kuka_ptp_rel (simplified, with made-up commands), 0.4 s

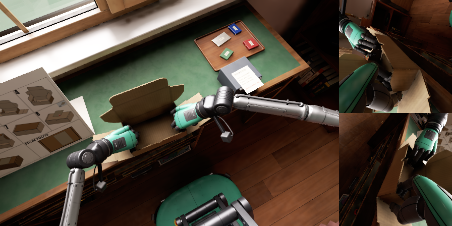R joints 36 43 -61 98 64 -45 -43, 436 -75 804, 20 -3 -98, 17 99 0, 0, tips 17 45 121, 22 56 122, 8 57 120, -9 31 66, -28 74 109. L joints 22 35 -35 88 75 -56 -99, 488 129 801, 48 -10 -87, 22 98 1, 0, tips 15 -39 123, 22 -53 125, 5 -49 124, -10 -42 56, -22 -42 51. Torso joints 326. Base. Camera 256 43 1476, 34 -12 -93, -45 -89 -5

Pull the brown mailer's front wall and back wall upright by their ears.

R: PTP_REL {A1 1.15, A2 -0.37, A3 0.18, A4 -0.66, A5 3.19, A6 -2.27, A7 -1.38}
R: GRIP(0.4)
L: PTP_REL {A1 -0.11, A2 0.10, A3 0.03, A4 0.20, A5 -0.02, A6 0.05, A7 0.07}
L: SET_thumb({thumb_x -1.3, thumb_y 0.0, thumb_z -0.6})
